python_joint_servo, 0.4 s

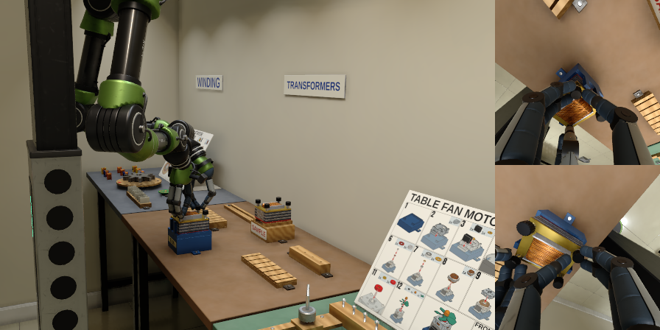R joints -54 -32 118 -10 -47 -160, 225 -31 949, -4 3 -100, -77 -63 2, 12, tips 0 -18 145, 12 12 148, -12 11 147. L joints -35 -23 112 13 -52 163, 306 32 949, -5 -3 -100, 67 -74 -1, 10, tips 0 15 146, 12 -11 147, -12 -14 148. Torso joints 833. Base. Camera -216 -1375 1340, 43 88 -17, 90 -44 2
right.servo_j([-0.944, -0.559, 2.053, -0.167, -0.827, -2.794])
right.gripper.move(0.012)
right.move_thumb(0.000, -0.018, 0.145)
right.move_index(0.012, 0.012, 0.148)
right.move_middle(-0.012, 0.011, 0.147)
left.servo_j([-0.604, -0.401, 1.959, 0.234, -0.904, 2.849])
left.gripper.move(0.010)
left.move_thumb(0.000, 0.015, 0.146)
left.move_index(0.012, -0.011, 0.147)
left.move_middle(-0.012, -0.014, 0.148)
torso.move(0.833)
base.move(0.000, 0.000, 0.000)

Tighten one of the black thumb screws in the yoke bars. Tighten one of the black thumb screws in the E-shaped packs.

right.servo_j([-1.114, -0.522, 2.032, -0.578, -1.107, -2.019])
right.gripper.move(0.000)
right.move_thumb(0.000, -0.008, 0.141)
right.move_index(0.012, 0.003, 0.143)
right.move_middle(-0.012, 0.003, 0.143)
left.servo_j([-0.499, -0.345, 1.918, 0.576, -1.171, 2.192])
left.gripper.move(0.000)
left.move_thumb(0.000, 0.008, 0.143)
left.move_index(0.012, -0.005, 0.144)
left.move_middle(-0.012, -0.005, 0.144)
